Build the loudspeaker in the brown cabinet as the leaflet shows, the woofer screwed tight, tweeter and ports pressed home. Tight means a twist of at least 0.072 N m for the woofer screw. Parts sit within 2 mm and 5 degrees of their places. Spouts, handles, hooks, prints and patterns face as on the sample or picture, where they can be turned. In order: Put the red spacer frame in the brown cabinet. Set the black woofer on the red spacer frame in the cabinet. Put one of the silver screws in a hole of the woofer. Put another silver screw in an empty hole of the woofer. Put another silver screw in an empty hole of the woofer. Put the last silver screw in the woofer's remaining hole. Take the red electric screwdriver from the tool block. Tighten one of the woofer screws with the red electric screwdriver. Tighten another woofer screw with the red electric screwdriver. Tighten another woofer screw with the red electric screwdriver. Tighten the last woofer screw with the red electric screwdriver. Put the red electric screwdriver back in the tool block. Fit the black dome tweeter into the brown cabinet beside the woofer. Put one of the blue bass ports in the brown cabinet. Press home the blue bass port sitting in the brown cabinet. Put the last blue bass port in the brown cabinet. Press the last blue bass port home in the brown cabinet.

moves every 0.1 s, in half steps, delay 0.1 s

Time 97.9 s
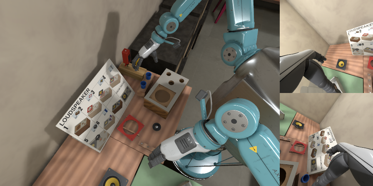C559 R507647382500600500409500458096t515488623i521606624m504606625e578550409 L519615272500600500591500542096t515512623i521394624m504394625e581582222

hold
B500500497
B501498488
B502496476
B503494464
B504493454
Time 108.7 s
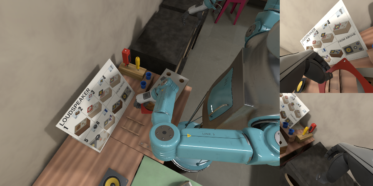C559 R578647462500600500405500531057t515511624i521582625m504583625e649550434 L503689346492600497600508505008t515466624i520444625m505442624e518620280

L540500555499540503500e502498525
L540502555499540503500e503498527
L539506553501540502500e504496529
L539510553501540502500
L539512553501538502500
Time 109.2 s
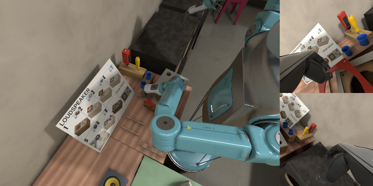C559 R578647462500600500405500531057t515511624i521582625m504583625e649550434 L513690360490599500595510470008t515466624i520444625m505442624e518619287

L536512545501534502500t502487496i501509497m500502499
L528508538503528501500
L518506527502520499500
L511504515500512500500
L505502506500506500500
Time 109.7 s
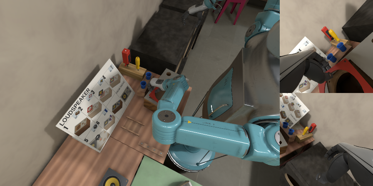C559 R578647462500600500405500531057t515511624i521582625m504583625e649550434 L521692371489599504583511445009t515466624i522443625m505441625e520620292

Lt502486496m500504499
Lt503484495i498510496
Lt503482494i498511496m500505499
Lt503481493i499512495m500505498
hold
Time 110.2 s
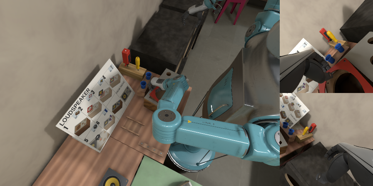C559 R578647462500600500405500531057t515511624i521582625m504583625e649550434 L522693372489599504581512443008t516466624i521443625m505442625e520620293

hold
L502500499
hold
hold
hold
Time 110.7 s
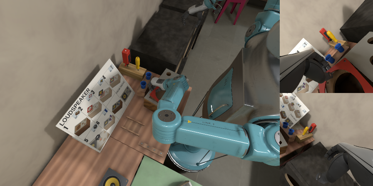C559 R578647462500600500405500531057t515511624i521582625m504583625e649550434 L522693372489599504581512443008t516466624i522444625m504442625e520620293

L497502499499498498500
L497504499498496496500
L496508502497492493500
L497510503495490489500
L496510502497490488500e503498512
L496510502499492492500e502500505
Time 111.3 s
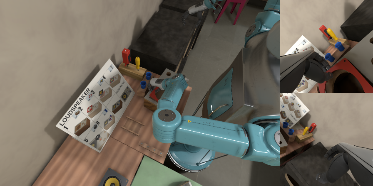C559 R578647462500600500405500531057t515511624i521582625m504583625e649550434 L521694372493600501584506447008t516466624i522444625m504442625e520621294

L498510501e502504504
L501512502
L503508501499500498500
L503504501
L502502499502500499500
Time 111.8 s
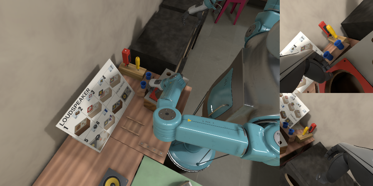C559 R578647462500600500405500531057t515511624i521582625m504583625e649551434 L521697372497600500586503450008t516466624i522444625m504442625e521622295

L502502499504500498500
L499504498503500497500
L499504498503500497500t503486496i498509497m500503499
Lt501495499i499503499m500501500
L500500500502500499500t500501500i501500500m500499500
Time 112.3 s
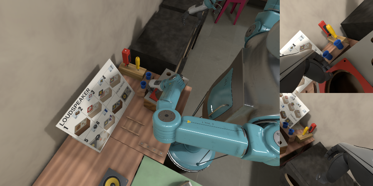C559 R578647462500600500405500531057t515511624i521582625m504583625e649550434 L521698372499600502587502450008t516466624i522444625m504442625e521623293

Lt500501500i501499500m500499500
Lt500501500i501498500m500498500
Lt500502500i500498500m500497500
Lt500505500i500493500m500494500
Lt500505500i499493500m500494500
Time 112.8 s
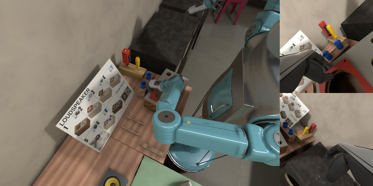C559 R578647462500600500405500531057t515511624i521582625m504583625e649550434 L521698372500600503587502450013t515469625i523441626m504439625e521623293

Li499494500
hold
hold
hold
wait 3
L500492500
